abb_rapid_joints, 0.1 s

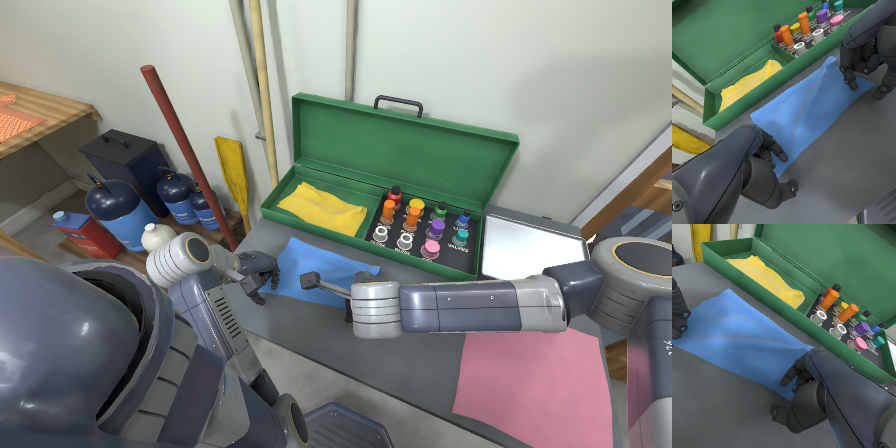R joints 2 78 -107 107 43 -80 114, 339 89 19, -16 14 -98, 99 8 -15, 15, tips 15 25 124, 15 68 125, 7 43 74, -10 40 66, -22 39 59. L joints 106 -14 -59 129 17 -109 -43, 305 275 18, -15 -14 -98, -99 9 14, 16, tips 15 -25 124, 15 -68 125, 7 -43 74, -10 -40 66, -22 -39 59. Torso joints 611. Base. Head 22 50. Camera 104 30 588, 59 24 -77, 38 -93 0
T_ROB_R: MoveAbsJ [1.6,77.6,-106.7,107.0,42.8,-79.5,113.8], vmax, fine, tool0;
T_ROB_R: g_MoveTo 15.5;
T_ROB_R: Set_thumb [14.9,25.1,124.3];
T_ROB_R: Set_index [14.9,67.6,125.0];
T_ROB_R: Set_middle [6.6,43.5,74.0];
T_ROB_R: Set_ring [-10.2,39.9,66.0];
T_ROB_R: Set_little [-21.6,39.0,59.3];
T_ROB_L: MoveAbsJ [105.6,-14.3,-58.8,129.3,16.7,-109.4,-43.3], vmax, fine, tool0;
T_ROB_L: g_MoveTo 15.9;
T_ROB_L: Set_thumb [15.3,-24.8,124.4];
T_ROB_L: Set_index [15.2,-68.0,125.2];
T_ROB_L: Set_middle [6.6,-43.3,74.0];
T_ROB_L: Set_ring [-10.1,-39.7,65.7];
T_ROB_L: Set_little [-21.7,-39.5,59.4];
Set_torso [611.2];
Set_base [0.0,0.0,0.0];
Set_head [22.1,50.0];

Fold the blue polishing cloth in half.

T_ROB_R: MoveAbsJ [1.5,77.2,-107.0,106.7,42.4,-79.4,114.0], vmax, fine, tool0;
T_ROB_R: Set_thumb [15.4,24.7,124.8];
T_ROB_R: Set_index [15.5,67.0,125.1];
T_ROB_R: Set_middle [6.6,43.4,74.1];
T_ROB_R: Set_ring [-10.3,39.9,66.0];
T_ROB_R: Set_little [-20.9,39.1,59.1];
T_ROB_L: MoveAbsJ [105.6,-14.3,-58.8,129.3,16.7,-109.3,-43.3], vmax, fine, tool0;
T_ROB_L: g_MoveTo 16.1;
T_ROB_L: Set_thumb [15.3,-24.9,124.4];
T_ROB_L: Set_index [14.7,-68.7,125.5];
T_ROB_L: Set_middle [6.5,-43.2,74.1];
T_ROB_L: Set_ring [-10.4,-39.8,65.8];
T_ROB_L: Set_little [-21.4,-39.4,58.8];
Set_base [0.0,-0.2,0.0];
